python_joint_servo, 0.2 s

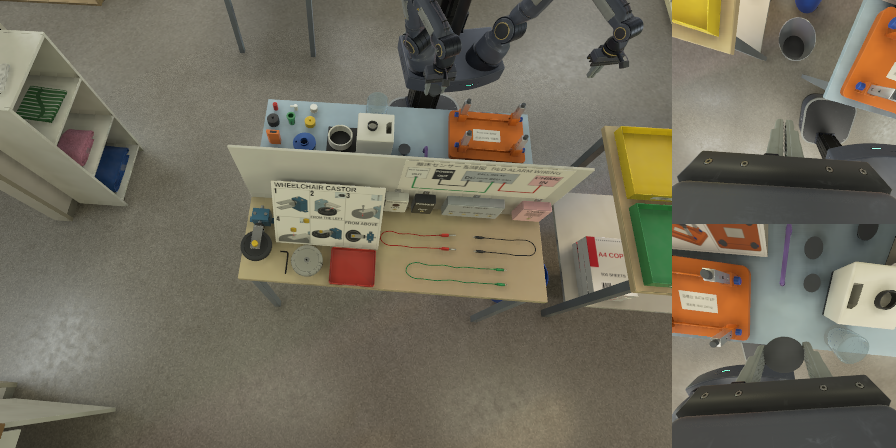R joints -32 6 -19 98 -17 81 16, 390 -210 282, 0 0 -100, 0 -100 0, 52. L joints 28 4 3 89 -19 78 -23, 368 447 256, 0 0 -100, 0 -100 0, 2. Torso joints 479. Base. Camera 1396 -699 1570, -36 3 -93, 11 99 -1
right.servo_j([-0.560, 0.113, -0.338, 1.702, -0.303, 1.419, 0.285])
right.gripper.move(0.052)
left.servo_j([0.495, 0.077, 0.059, 1.551, -0.326, 1.368, -0.398])
left.gripper.move(0.002)
torso.move(0.479)
base.move(0.000, 0.000, 0.000)

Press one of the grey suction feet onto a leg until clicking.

right.servo_j([-0.560, 0.111, -0.339, 1.703, -0.303, 1.418, 0.284])
right.gripper.move(0.042)
left.servo_j([0.494, 0.076, 0.060, 1.552, -0.327, 1.368, -0.397])
left.gripper.move(0.006)
base.move(0.003, 0.027, 0.102)
